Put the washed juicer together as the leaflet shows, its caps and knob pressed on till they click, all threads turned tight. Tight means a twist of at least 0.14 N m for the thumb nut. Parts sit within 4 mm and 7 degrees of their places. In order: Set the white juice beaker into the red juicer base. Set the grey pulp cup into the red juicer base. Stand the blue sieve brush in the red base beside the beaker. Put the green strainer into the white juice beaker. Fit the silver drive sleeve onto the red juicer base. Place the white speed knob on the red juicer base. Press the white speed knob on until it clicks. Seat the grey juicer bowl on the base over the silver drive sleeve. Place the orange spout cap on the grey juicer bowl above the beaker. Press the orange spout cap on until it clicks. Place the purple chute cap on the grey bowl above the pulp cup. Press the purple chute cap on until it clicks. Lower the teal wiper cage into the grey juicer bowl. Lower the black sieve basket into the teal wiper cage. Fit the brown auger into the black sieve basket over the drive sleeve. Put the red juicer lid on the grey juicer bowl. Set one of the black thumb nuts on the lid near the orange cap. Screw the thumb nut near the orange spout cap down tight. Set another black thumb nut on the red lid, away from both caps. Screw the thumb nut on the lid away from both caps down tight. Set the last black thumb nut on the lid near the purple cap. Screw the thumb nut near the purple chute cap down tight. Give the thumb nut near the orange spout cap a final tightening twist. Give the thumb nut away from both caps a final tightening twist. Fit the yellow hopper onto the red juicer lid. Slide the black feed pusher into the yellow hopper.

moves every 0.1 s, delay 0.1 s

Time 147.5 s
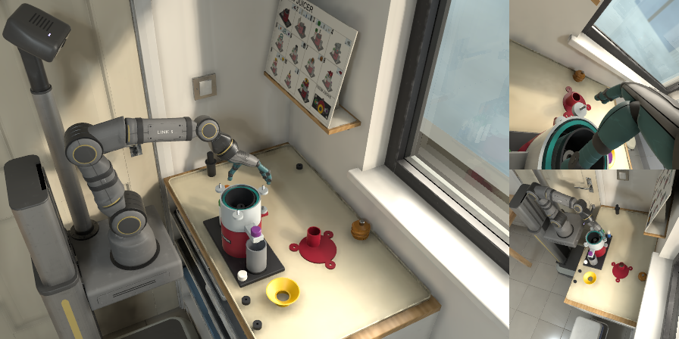C538 R498729532505600503599496490080t513483600i518591604m503596602e395679502

R545516543506507496500
R544523540505506496500
R540524535505505496500
R533521528504505497500
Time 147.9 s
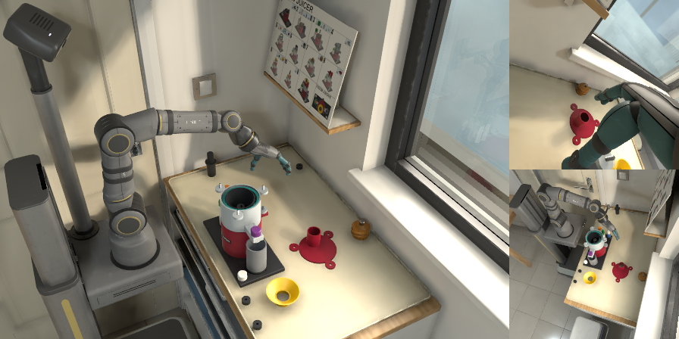C538 R514735547509599509598493481080t513485601i518590604m503594603e413677509

R521514517
R509506508
R502501502501500499500i500503498
Ri500503498
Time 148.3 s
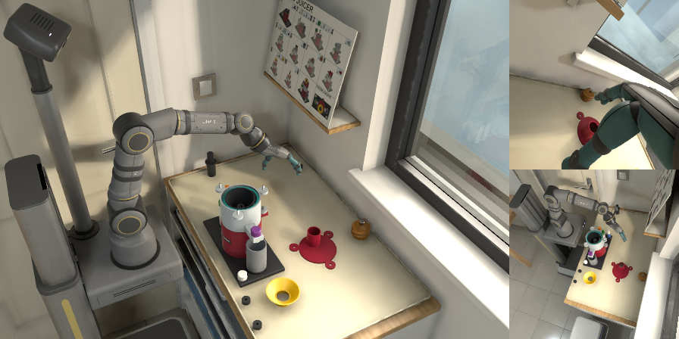C538 R521739553511599511597492477080t513485601i518590604m503594603e423679514

Ri500503498
hold
hold
hold
R500500499
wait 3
B500497500
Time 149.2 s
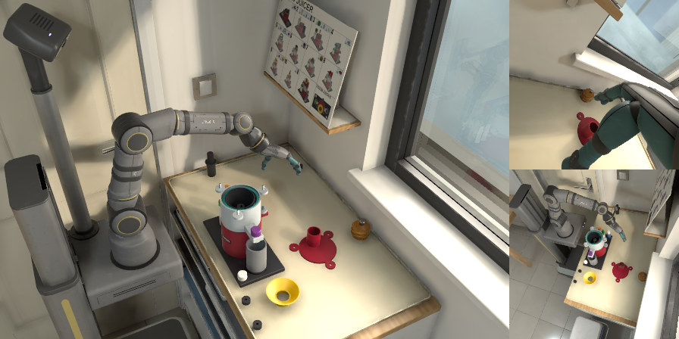C538 R521739553511599512597491477080t513485601i518590604m503594603e423679513

B500488500
B500476500
B500463501
B501452501
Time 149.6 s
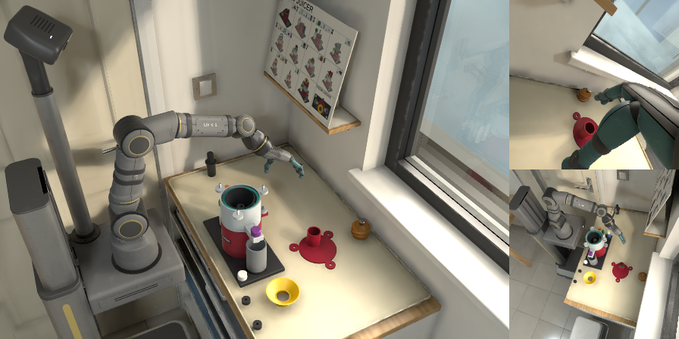C538 R523739548511599511597491477080t513485601i518590604m503594603e425679509

B501443501
B500438501
Ri500503498 B500435501
R500499499i500503498 B500435501
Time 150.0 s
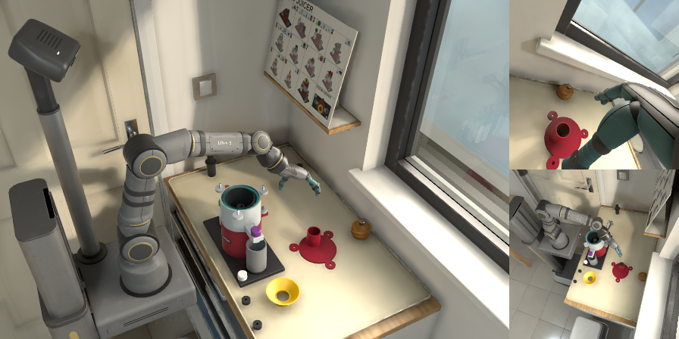C538 R535739526511599512597491478080t513485601i518590604m503594603e435679489

B501437501
B501443501
B501451501
B500461501
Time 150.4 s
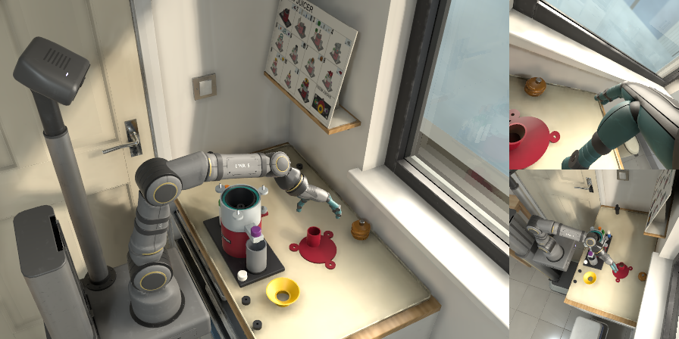C538 R546739503511599512597492478080t513485601i517590604m503594603e447679466

B500473500
B500486500
hold
hold
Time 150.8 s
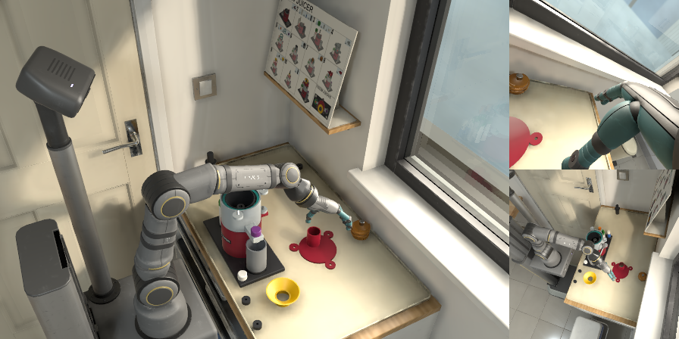C538 R551739495511599512597492478080t513485601i517590604m503594603e453679455

hold
hold
R502501501i500502499m500499500
R509507513501502499500t500505503i500493502m500493502
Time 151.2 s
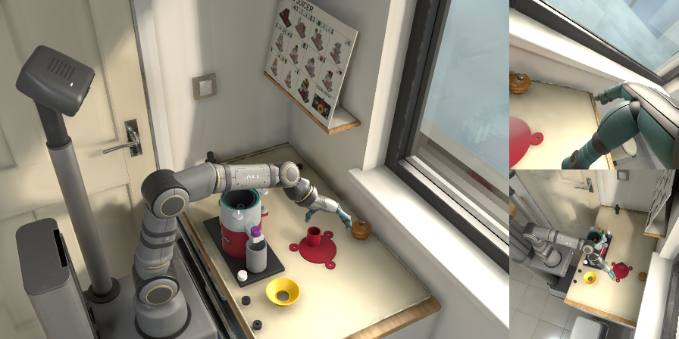C538 R550739495511599512597491478080t513485601i517590604m503594603e453679455

R518515526502503499500t500511504i500487502m500488503
R527526536503504498500i500487501m500489502
R531534540504504498500t500511502m500490501
R533539539504505497500i500493499m500489500
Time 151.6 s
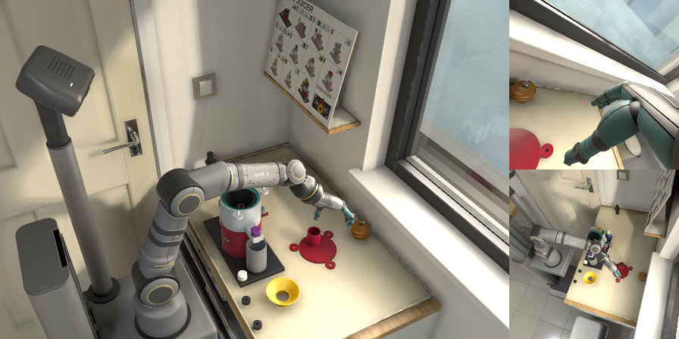C538 R556744503513598513596491475076t513493604i517578606m503585605e460681459

R534541538504505497500t500506500i500491500m500488500
R535542537503505497500t500509500i500489500m500488500
R535542536503505496500t500511500i501490500m500488500
R536540536504506496500t500511500i501495500m500490500
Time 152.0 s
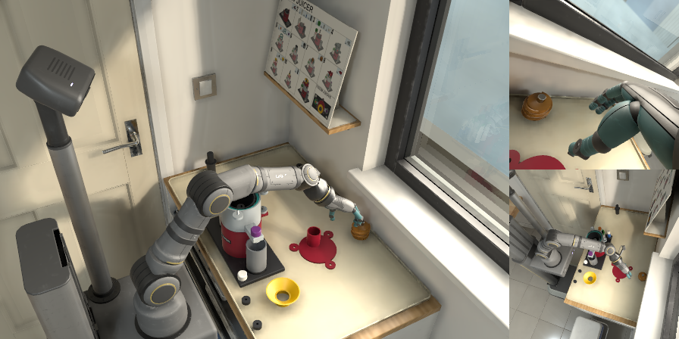C538 R569760519516597516594489468052t513503605i517566606m503570605e475691470

R537536537505507496500t500510500i500496500m500495500
R535525535505507495500t500501500m500499500
R530513531504506495500t500504499i500495499m500497499
R519503520503504496500t500501500i500499500m500498500
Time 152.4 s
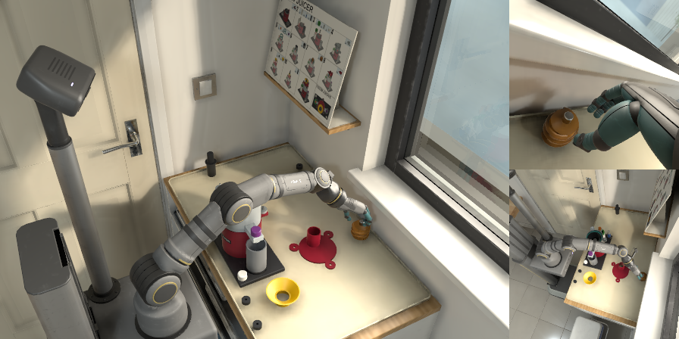C538 R582772532522595520591487460037t513512605i518561606m503563605e486710482

R509500509502502498500t500505500
Ri500499500m500499500
R501499499t500512498i500494498m500496499
Rt500502500i500501500m501500500
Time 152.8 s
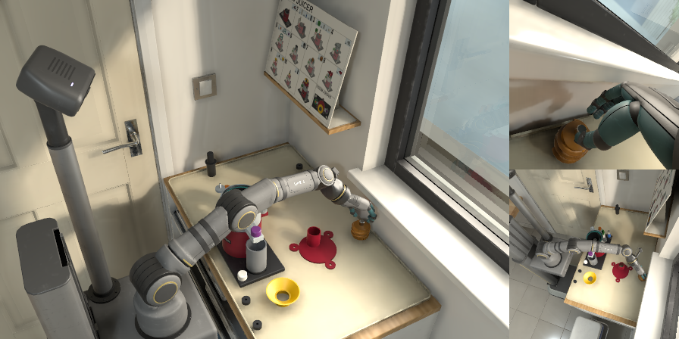C538 R585772536525595521589486457032t513515605i518560606m503561605e489720486

R500501499m500501500
R500506499
R500512498
R500514499
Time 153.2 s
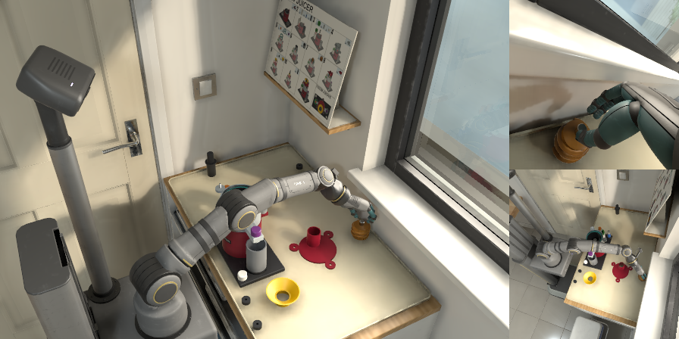C538 R585773535525594521589486457030t513518605i518561606m503561605e489720486

R500513499
R500508499
hold
hold
